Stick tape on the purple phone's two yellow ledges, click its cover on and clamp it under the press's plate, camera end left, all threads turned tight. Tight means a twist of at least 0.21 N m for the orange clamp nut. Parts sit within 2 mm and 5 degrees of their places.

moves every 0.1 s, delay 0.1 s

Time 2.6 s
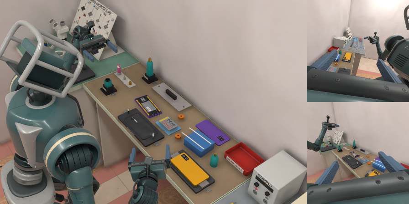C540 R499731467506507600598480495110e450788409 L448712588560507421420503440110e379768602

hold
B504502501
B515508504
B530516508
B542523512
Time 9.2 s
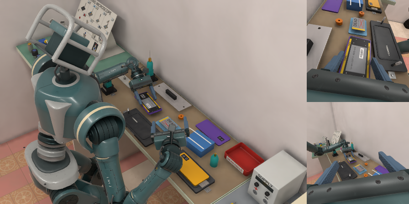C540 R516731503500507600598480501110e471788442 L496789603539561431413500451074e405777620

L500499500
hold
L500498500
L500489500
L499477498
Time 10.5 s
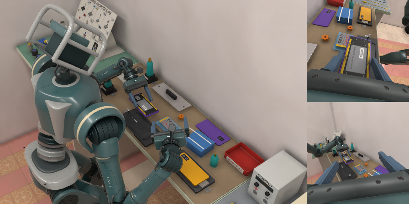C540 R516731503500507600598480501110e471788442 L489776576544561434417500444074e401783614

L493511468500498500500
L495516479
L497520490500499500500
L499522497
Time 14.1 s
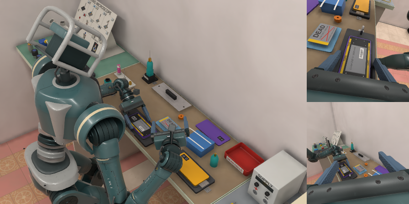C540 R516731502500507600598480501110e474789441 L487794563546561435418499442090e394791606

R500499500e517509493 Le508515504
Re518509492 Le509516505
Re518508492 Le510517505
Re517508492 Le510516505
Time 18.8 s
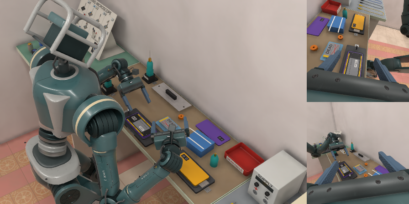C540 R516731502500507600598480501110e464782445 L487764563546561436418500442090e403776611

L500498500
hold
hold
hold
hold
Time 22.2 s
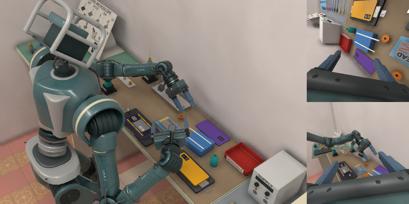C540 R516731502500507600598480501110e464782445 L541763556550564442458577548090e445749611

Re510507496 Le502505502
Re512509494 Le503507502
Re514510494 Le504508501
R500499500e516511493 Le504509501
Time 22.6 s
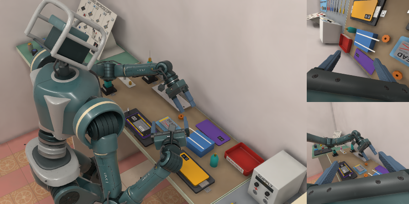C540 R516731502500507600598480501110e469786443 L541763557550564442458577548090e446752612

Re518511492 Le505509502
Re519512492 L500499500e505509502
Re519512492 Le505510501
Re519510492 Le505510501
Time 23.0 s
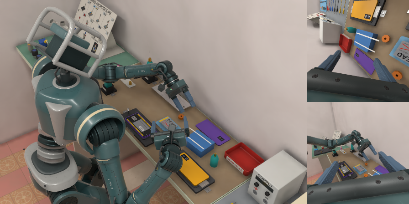C540 R516731502500507600598480501110e477791440 L541763556550564442458577549090e448756612

Re518509492 Le505509501
Re518508492 Le505509501
Re516507492 Le505509500
Re514506493 L500501500e504508500
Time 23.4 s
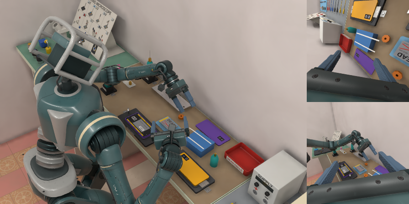C540 R516731503500507600598480501110e484794436 L541763556550564442458577549090e450760613

Re512505495 Le504506500
Re509504496 Le503505500
R500501500
Re502502499 Le501502500
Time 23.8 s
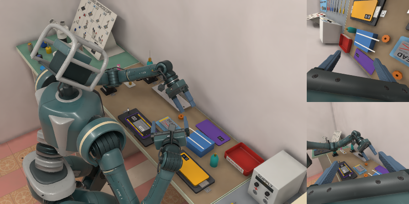C540 R516731503500507600598480501110e488796434 L541763556550564442458577548090e451762613

hold
hold
hold
hold
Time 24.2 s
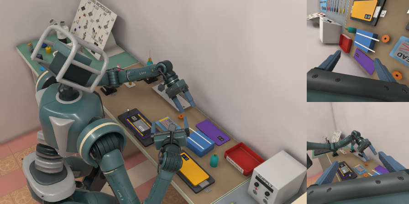C540 R516731502500507600598480501110e488796434 L541763556550564442458577548090e451763613

hold
L500501500
R500501500e496500502 Le499499500
Re492499504 Le498497500
Re489497505 L500501500e497495500
R500501500e487496506 Le497494500
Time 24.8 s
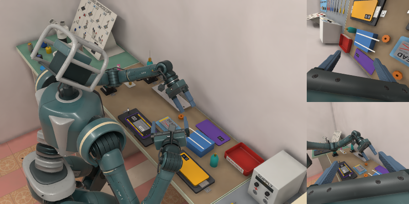C540 R516731502500507600598480501110e486795435 L541763556550564442458577548090e451761613

Re485495507 Le496493499
Re483494508 Le496492499
R500501500e482492508 Le495491499
Re481491509 Le495490499
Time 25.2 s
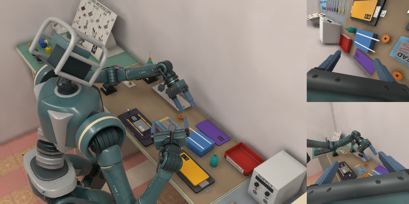C540 R516731502500507600598480501110e479793439 L541764556550564442458577548090e449758613

Re480489509 Le495490499
Re481488508 Le495490498
Re482488508 Le495490498
Re484488507 Le496490498
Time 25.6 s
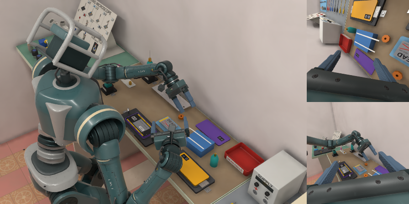C540 R516731502500507600598480501110e471788442 L541764556550564442458577548090e447753612

Re486489506 Le496490499
Re488490505 L500500500e497492499
Re491491504 L500499500e498493498
Le499495498
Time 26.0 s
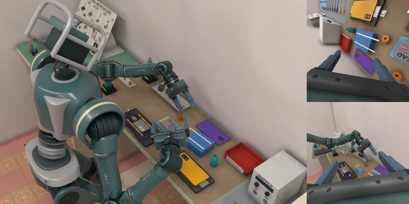C540 R516731502500507600598480501110e466783445 L541764557550564442458577548090e445750611

R500499500
hold
hold
hold
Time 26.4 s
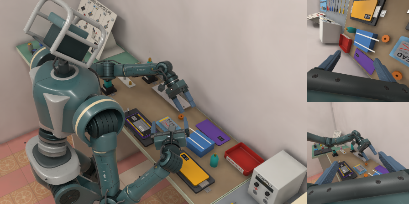C540 R516731502500507600598480501110e465783445 L541764556550564442458577548090e445749611

L500511500500500500494
R500500500 L500525500
L500538500
L500543500500500500494
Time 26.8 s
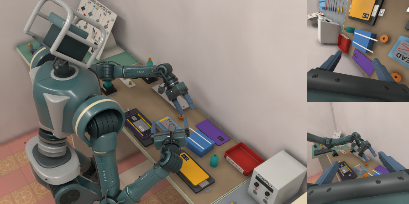C540 R516731502500507600598479501110e465783445 L541771556550564442458577548084e443753610

L499538500
L499528500500500500494
L500515500
L500506500500500500494
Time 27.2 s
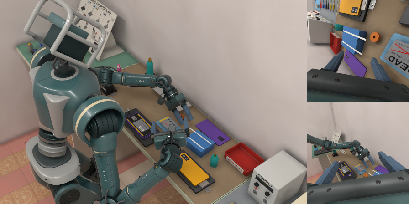C540 R516731502500507600598480501110e465783445 L541785556550564442458577549072e441758607

hold
L500499500501500500494
L500499500
L500499500500500500494
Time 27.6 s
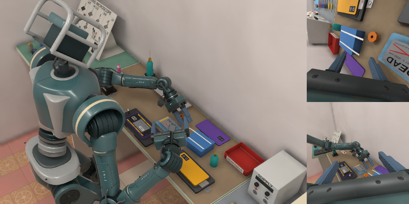C540 R516731502500507600598480501110e465783445 L541785556550564442458576549060e441757608

hold
L500500500500500500494
hold
L500500500500500500494
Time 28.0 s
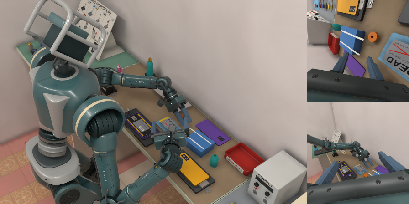C540 R516731502500507600598480501110e465783445 L541786556550564442458576549048e441757608

hold
L500500500500500500494
hold
hold
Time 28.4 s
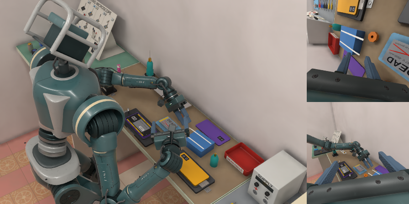C540 R516731502500507600598480501110e465783445 L541785556550564442458576549036e441757608

L503504498
L507508495499500500500
L509509493
L509506492
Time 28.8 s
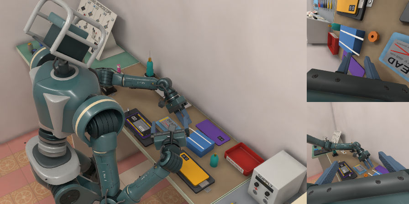C540 R516731502500507600598480501110e465783445 L543788555550564442458577548036e443758605

L508504492
L508502491
L505501494
hold
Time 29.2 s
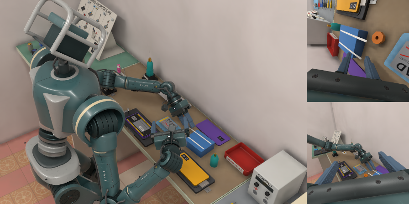C540 R516731502500507600598480501110e465783445 L547789551550564442458577548036e446757601

hold
L500500500500500500464
hold
hold
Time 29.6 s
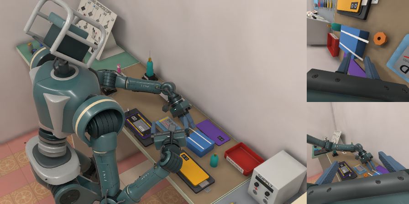C540 R516731502500507600598480501110e465783445 L547789551550564442458577548029e446757601

hold
hold
hold
hold
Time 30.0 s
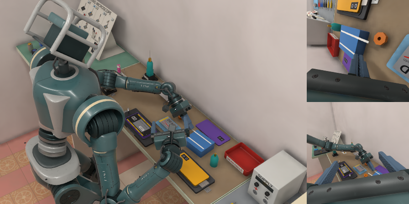C540 R516731502500507600598480501110e465783445 L547789551550564442458577548000e446757601

hold
L500499500
L501497500
L502492499
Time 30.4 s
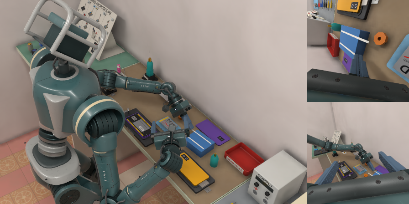C540 R516731502500507600598480501110e465783445 L547789551550564442458577548000e446756601

L503488498
L503485496500500499500
L504482495
L505479494
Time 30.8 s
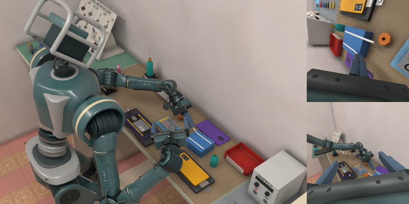C540 R516731502500507600598480501110e465783445 L548784550550564442459577548000e448754602

L506477494
L506476493e508491495
L506476493
L507476491
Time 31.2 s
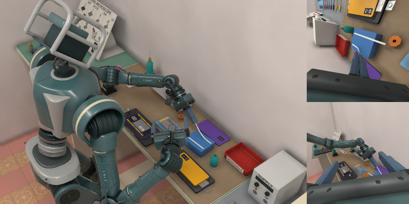C540 R516731502500507600598480501110e465782445 L550774547550564441459577548000e452750600

L509477491
L510480489
L511484487
L511488487
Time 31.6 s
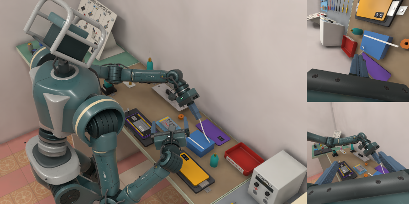C540 R516731502500507600598480501110e465782445 L554765543550564442459577548000e456744597

L512490487
L511492488
L509493489
L507493492
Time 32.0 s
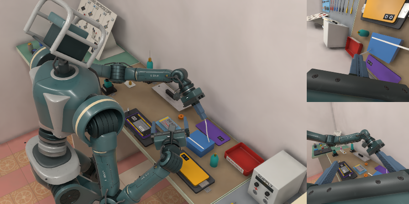C540 R516731502500507600598480501110e465782445 L559761538550564442459577548000e461739591

L506492494
L504492496
L502493498
L501495499
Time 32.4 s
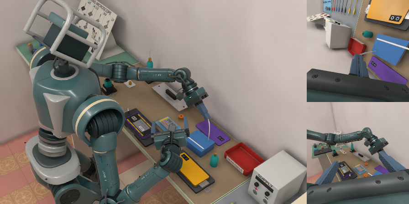C540 R516731502500507600598480501110e465782445 L561758535550564442459577548000e462736589

L500497499
hold
hold
hold
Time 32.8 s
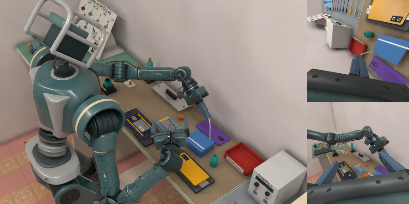C540 R516731502500507600598480501110e465782445 L561756535550564442459577548000e462736589

L498499501
L495497501
L489495503
L482494505
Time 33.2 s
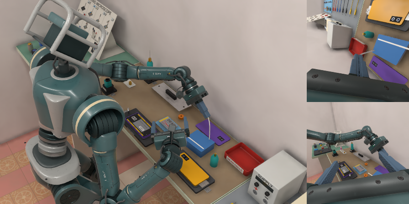C540 R516731502500507600598480501110e465782445 L559755535550564442459577548000e461737591

L472494507500501500500
L463495508500502500500
L456498510e476520530
L452499511500502501500e473521529
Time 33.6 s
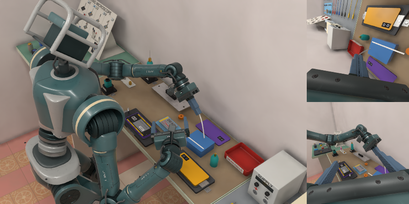C540 R516731502500507600598480501110e465782445 L546753538550564441460577549000e453743604

L450500511500502501500
L450500511500502500500
L450500511500503500500
L450500512
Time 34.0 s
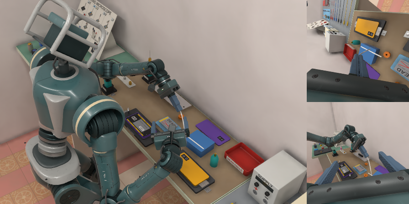C540 R516731502500507600598480501110e465783445 L525753543549564440461577550000e440750616

L450500512500502501500
L450500511500502501500
L451501510500503501500
L453503510
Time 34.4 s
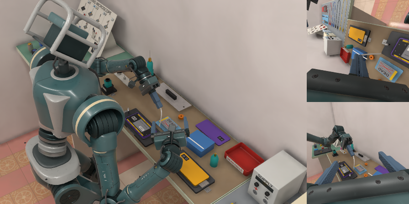C540 R516731502500507600598480501110e465783445 L504753548547564439462577552000e426753625

L459507510500502501500
L467511508e467508508
L478513505
L487513503500501500500
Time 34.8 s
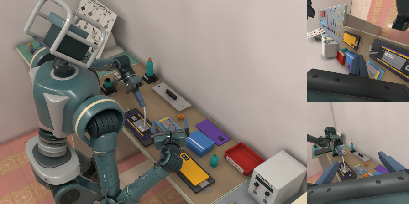C540 R516731502500507600598480501110e465782445 L488757552545565438462576552000e412756630

L494510502
L498507500
L500504500
hold
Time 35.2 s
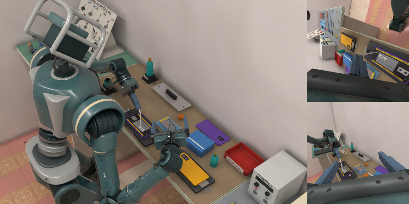C540 R516731502500507600598480501110e465782445 L486761553545564438463576553000e409757630

hold
hold
L500501500
L500502499
